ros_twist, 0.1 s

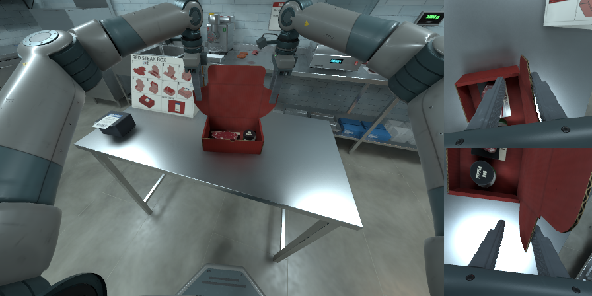R 744 -157 200, 11 0 -99, 99 0 11, 44. L 743 148 201, 11 -1 -99, 99 0 11, 44. Base. Head 4 45. Camera 138 6 487, 70 5 -71, 8 -100 0

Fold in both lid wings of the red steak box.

right_twist: {linear: {x: 0.002, y: 0.000, z: 0.005}, angular: {x: 0.00, y: 0.00, z: 0.00}}
right_gripper: {position: 0.004}
left_twist: {linear: {x: 0.004, y: -0.001, z: 0.000}, angular: {x: 0.00, y: 0.00, z: 0.00}}
left_gripper: {position: 0.004}
cmd_vel: {linear: {x: 0.000, y: 0.000}, angular: {z: 0.00}}
head: {pan: 0.00, tilt: 0.00}
